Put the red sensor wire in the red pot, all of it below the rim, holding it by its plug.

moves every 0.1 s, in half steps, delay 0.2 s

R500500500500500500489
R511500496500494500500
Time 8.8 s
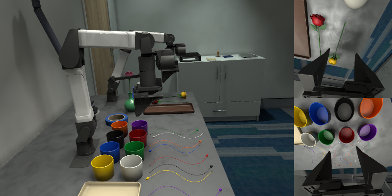C519 R488578438498600501502499600075 L521587583497600500501500600075

R529502490502488498487
R556506482504478497500
R580512471505468495489
R599520463505462495500
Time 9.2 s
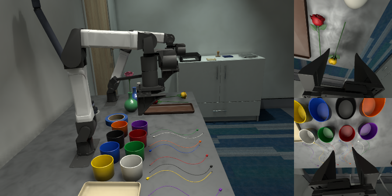C519 R491579437498600501497499600052 L521587583498600500501500600075

R606526460505460495489
R606534460505460493500
R608540459505460493488
R604544460505460493500
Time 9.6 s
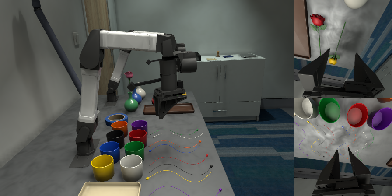C519 R510583430501600504471496596030 L521587583497600500501500600075

R602546462505460493500
R595546466505460493500
R587544468503460493500
R572544473502462491500
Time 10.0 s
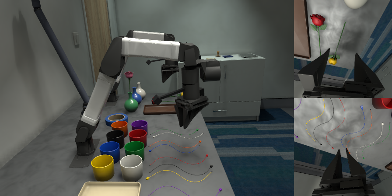C519 R530591423505600508446496584018 L521587583497600500501500600075

R559544480502462491500
R538538488503468493500
R525526493501478496500
R511514496502488498500
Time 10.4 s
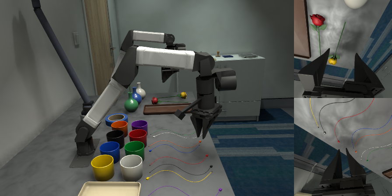C519 R543599418508599511426498567018 L521587583497600500501500600075

hold
R502506498
hold
hold
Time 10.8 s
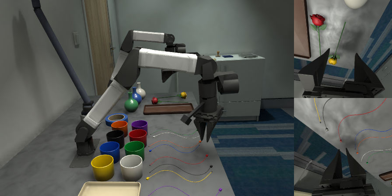C519 R545601417509599512421500562018 L521587583497600500501500600075

R502516498500498502500
R505534493
R506548491503498504500
R505554493503498504500
R504550497501498504500
R502544500
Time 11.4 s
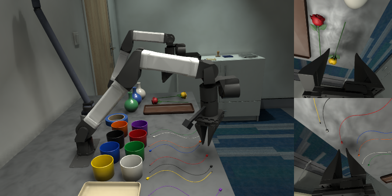C519 R546605416508599513421499561018 L521587583497600500501500600075

R502536498
R500526500
R500518498
hold
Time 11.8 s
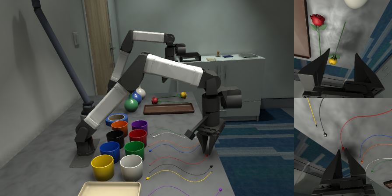C519 R547613416507599513420498560018 L521587583497600500501500600075

hold
R498506500500498502482
hold
R498506498
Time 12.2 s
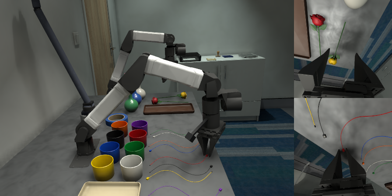C519 R547615416507599513420498560018 L521587583497600500501500600075

R500504498500500500500
hold
R498506502
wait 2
R497490496502502498500
R497470496501502494500
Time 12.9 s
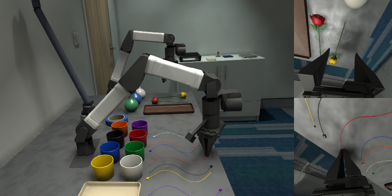C519 R547615416507599513420498560005 L521587583497600500501500600075

R498434498501502487500
R500404498502504481500
R498382498501506477500
R494376501501508477500
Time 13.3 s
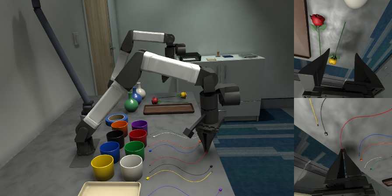C519 R547608416511598514421501561005 L521587583497600500501500600075

R488374502503508475500
R484376501505508474500
R478376503505508474500
R473380510505508476500
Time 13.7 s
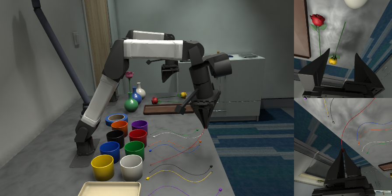C519 R545584416528595514425513564005 L521587583497600500501500600075

R465384520506508478500
R457388527508508478500
R444398534508508478500
R430410545508506480500
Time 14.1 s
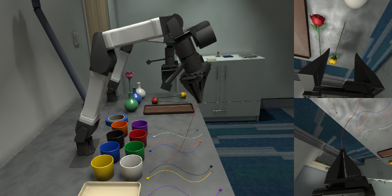C519 R540562419543589515431522569005 L521587583497600500501500600075

R417426552509506484500
R409442554508506488500
R401458555508506490500
R398470558507504492500
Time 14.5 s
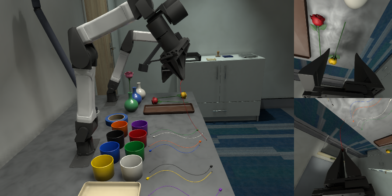C519 R527545427555581517437527573005 L521587583497600500501500600075

R399482556505504497500
R405488555504504497500
R416496546
R424500538502502500500
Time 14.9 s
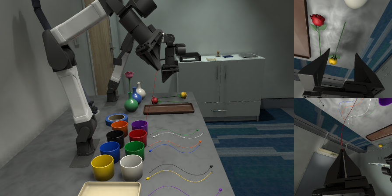C519 R508539438560578520440527576005 L521587583497600500501500600075

R441500529502502500500
R452500524
R466500515500502500500
R479502508
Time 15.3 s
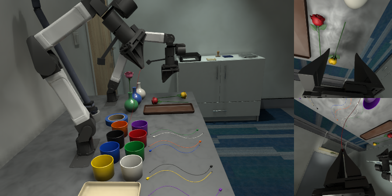C519 R495538446561577520442526577005 L521587583497600500501500600075

R489502504
hold
hold
hold
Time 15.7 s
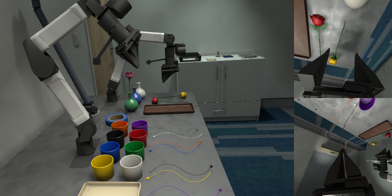C519 R491538448561576520442526577005 L521587583497600500501500600075

hold
hold
hold
hold
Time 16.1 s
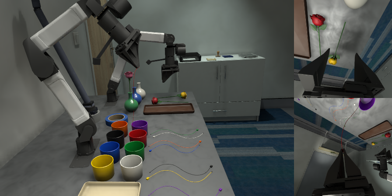C519 R491538448561576520442526577005 L521587583497600500501500600075

hold
hold
hold
hold
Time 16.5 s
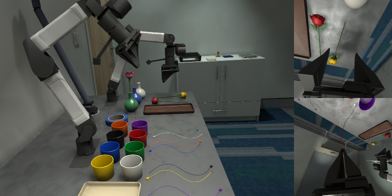C519 R491538448561576520442526577005 L521587583497600500501500600075

hold
hold
hold
hold
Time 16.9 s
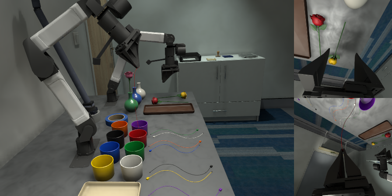C519 R491538448561576520442526577005 L521587583497600500501500600075

hold
hold
hold
hold
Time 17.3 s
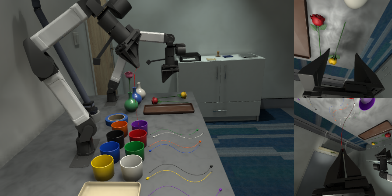C519 R491538448561576520442526577005 L521587583497600500501500600075

hold
hold
hold
hold
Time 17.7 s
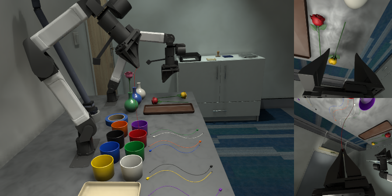C519 R491538448561576520442526577005 L521587583497600500501500600075

R495502497
R493512495498502502500
R491526494495502507500
R492550489494502511500
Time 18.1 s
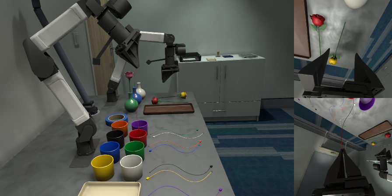C519 R491538448561576520442526577005 L521587583497600500501500600075

R495570485493502516500
R488582464488504521500
R487580435485510524500
R494578422485516524500
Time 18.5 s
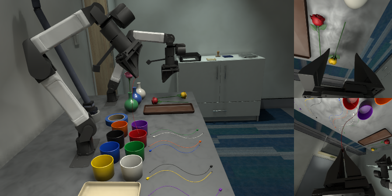C519 R489549445554582516441525577005 L521587583497600500501500600075

R510576429489520525500
R532570457498524521500
R548560486506530517500
R552546505511534514500
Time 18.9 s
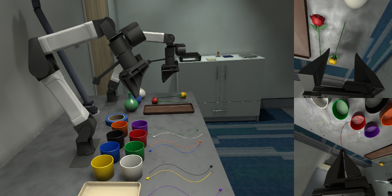C519 R490564432541591502446522581005 L521587583497600500501500600075

R550538516515536511500
R546530517514538507500
R542526516513540505500
R538522515511540506500
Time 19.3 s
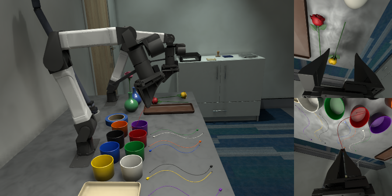C519 R500573433533594501465512593005 L521587583497600500501500600075

R536516515511538506500
R530512508511538504500
R524508507511538502500
R512504500511540504500
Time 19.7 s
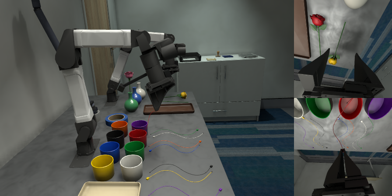C519 R506577436529596500490503599005 L521587583497600500501500600075

R505502493509540504500
R495502487508540507500
R487502484506540507500
R479500478506540507500
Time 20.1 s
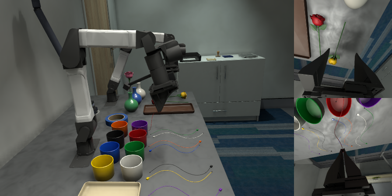C519 R508578436527596499517496598005 L521587583497600500501500600075

R472500475504540507500
R464500473502540510500
R460500474502540512500
R455502473502540512500
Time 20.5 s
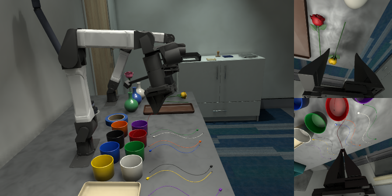C519 R504578431521598496543495590005 L521587583497600500501500600075

R452502475502540510500
R449504480502540510500
R448506486502540510500
R452512496502540508500
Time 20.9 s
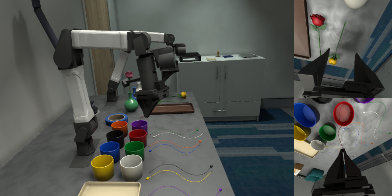C519 R496578427512599493566497575005 L521587583497600500501500600075

R454518504499540504500
R461522510498540500500
R466526515496540499500
R475528517495542497500
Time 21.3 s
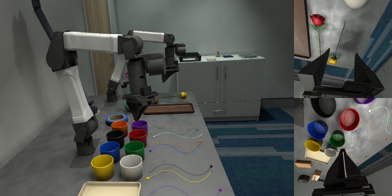C519 R486581426506599491583500555005 L521587583497600500501500600075

R481528518496542499500
R490528519496540499500
R498528519496540499500
R502532520498542500500
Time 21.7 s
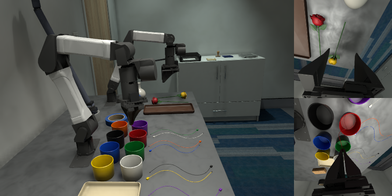C519 R482586430504599487595500530005 L521587583497600500501500600075

R506534521500542500500
R507538525502540502500
R508542531502538502500
R511558541503528504500
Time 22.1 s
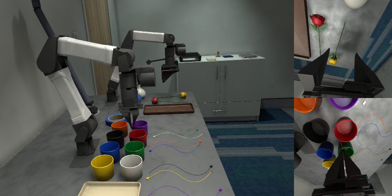C519 R483592434500599486600500502005 L521587583497600500501500600075

R512572549503516504500
R509564541
R504544528502502502500
R501522514
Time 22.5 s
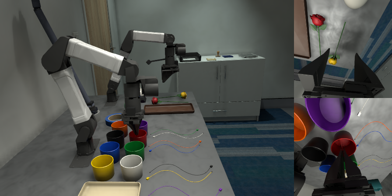C519 R485604442496599488599502486005 L521587583497600500501500600075

R499510506
hold
hold
hold
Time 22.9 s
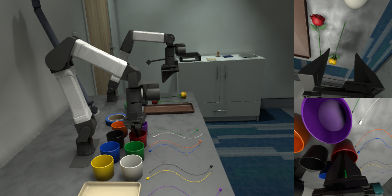C519 R486608444496599488599502486005 L521587583497600500501500600075

hold
R498504502500500500510
R498504502500500500508
R498502502
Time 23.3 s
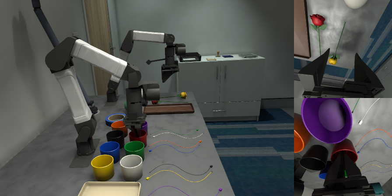C519 R486608444496599488599502486007 L521587583497600500501500600075

hold
R498492502
R498480502
R500456502
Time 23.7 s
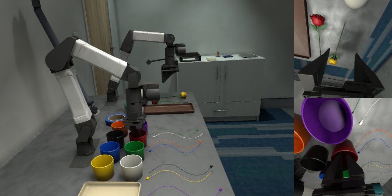C519 R485608444496599488599502486013 L521587583497600500501500600075

R502430500501500496500
R504410499500500490540
R500400502501498485540
R500408500501500484540
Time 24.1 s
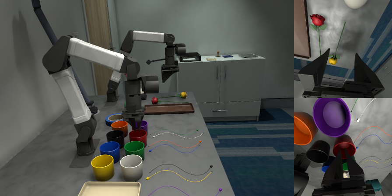C519 R485598444497599488599501486014 L521587583497600500501500600075

R498426500499500484530
R498452500500500488500
R498476502
hold
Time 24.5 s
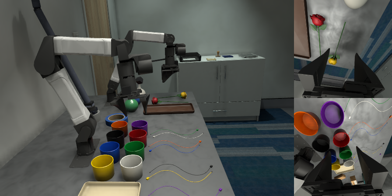C519 R486582444508599488599490486075 L521587583497600500501500600075

R500496500
hold
hold
hold
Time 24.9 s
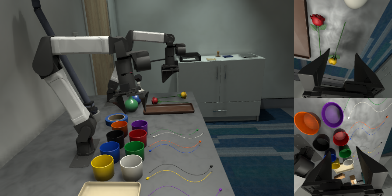C519 R485581445509599489598489486075 L521587583497600500501500600075

hold
hold
hold
hold
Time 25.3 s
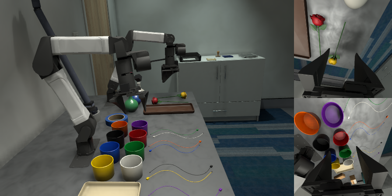C519 R485581445509599489598489486075 L521587583497600500501500600075

hold
hold
hold
hold
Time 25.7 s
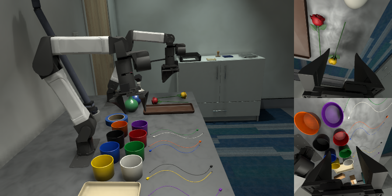C519 R485581445509599489598489486075 L521587583497600500501500600075

done
